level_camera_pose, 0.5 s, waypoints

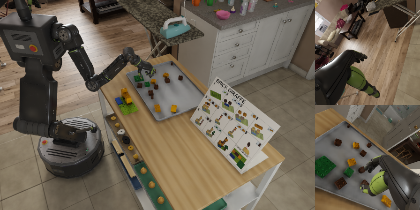R -75 955 1277, -1 100 0, 92 1 39, 43, tips 15 18 124, 24 76 125, 7 76 125, -10 40 66, -22 40 58. L -897 735 1793, 0 100 0, -20 0 -98, 96, tips 15 12 123, 21 -106 124, 4 -106 125, -13 -107 122, -28 -104 102. Base. Camera 1070, 0 69 73, 100 0 0
R481739569499600500592501539043t500500500i500500500m500500500r500500500l500500500 L276684698500600500480500402096t500500500i500500500m500500500r500500500l500500500 B500500500

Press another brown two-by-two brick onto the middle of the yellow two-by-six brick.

R516753591500600498594501533043i500499500m500499500r500500499l500500501
